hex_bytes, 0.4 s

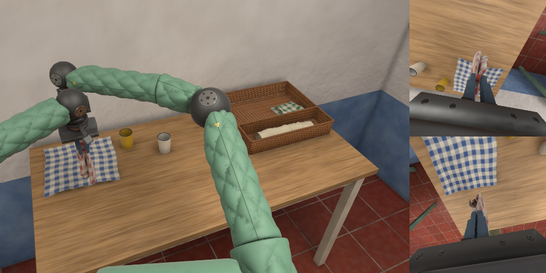R -421 750 940, 6 99 -14, 92 0 39, 2. L -376 751 843, -7 98 16, -92 0 -40, 11. Base. Camera 1019, 2 63 78, 100 -4 0

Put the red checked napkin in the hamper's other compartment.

AFC9576B27FE7FD80FF9E4C06AD7B7800800800F30800800800
